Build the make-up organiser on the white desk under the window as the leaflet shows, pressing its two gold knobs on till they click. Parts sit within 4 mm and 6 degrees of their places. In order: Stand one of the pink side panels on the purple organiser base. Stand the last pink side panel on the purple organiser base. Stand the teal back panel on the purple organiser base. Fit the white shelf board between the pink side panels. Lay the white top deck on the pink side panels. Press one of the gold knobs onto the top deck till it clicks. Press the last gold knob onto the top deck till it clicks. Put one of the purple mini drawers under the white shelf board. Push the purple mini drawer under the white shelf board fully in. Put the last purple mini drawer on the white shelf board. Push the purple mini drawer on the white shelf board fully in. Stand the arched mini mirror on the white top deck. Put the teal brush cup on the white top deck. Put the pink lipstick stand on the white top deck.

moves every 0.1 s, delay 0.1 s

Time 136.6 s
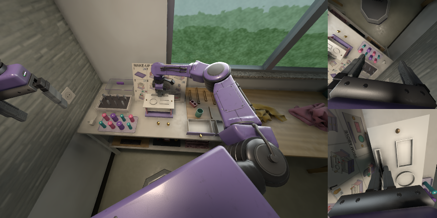C555 R494653388500600499493499400012e551571335 L411570297500600500409500457094e386528218 E474554

hold
R500501500
R500500500500500500518
hold
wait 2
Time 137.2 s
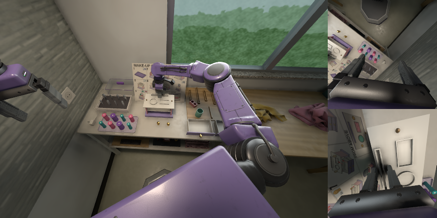C555 R494653388500600500493500400030e552570334 L411570297500600500409500457094e386528218 E474554

hold
hold
R500494500
R500488499
R502479495500502500500e511490499
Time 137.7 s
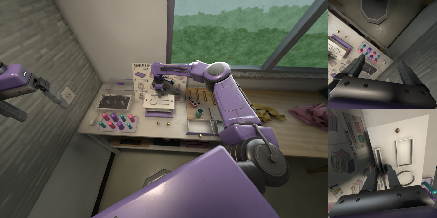C555 R494652388500600499493499400030e552570334 L411570297500600500409500457094e386528218 E474554

R504476488500504500514
R509481475500509500500
R513492461500513500500
R518501446500518500500e540481492
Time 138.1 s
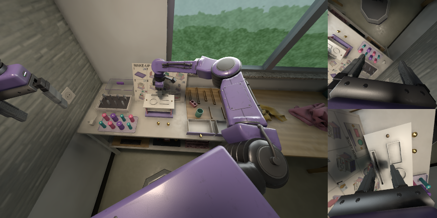C555 R496645382500600500486500401044e557565334 L411570297500600500409500458094e386528218 E474554

R522504436500521500500e544483489
R523508430499522500500e540486488
R523514431499522500500e534490488
R520528439499519500500e524498492
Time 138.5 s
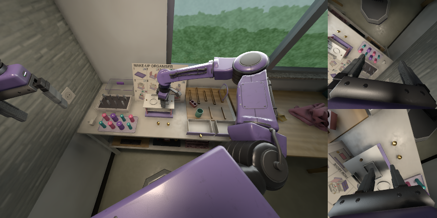C555 R503647360500600501461501408044e572559330 L411570297500600500409500458094e386528218 E474554

R516541450499516500500e512508498
R511549468499511500500e499516504
R506549483e491520507
R502538494e491516506
